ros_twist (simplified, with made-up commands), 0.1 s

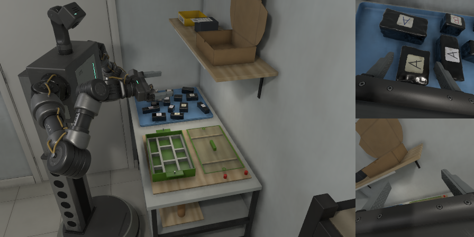R 536 -200 1435, 84 53 -7, 50 -82 -27, 110. L 306 646 865, -11 76 -64, 99 14 0, 88. Base. Camera 719 -1170 1919, -11 83 -55, 99 13 0

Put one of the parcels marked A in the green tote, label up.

right_twist: {linear: {x: 0.000, y: 0.000, z: 0.000}, angular: {x: 0.00, y: 0.00, z: 0.00}}
right_gripper: {position: 0.110}
left_twist: {linear: {x: 0.000, y: 0.000, z: 0.000}, angular: {x: 0.00, y: 0.00, z: 0.00}}
left_gripper: {position: 0.056}
cmd_vel: {linear: {x: 0.000, y: 0.000}, angular: {z: 0.00}}
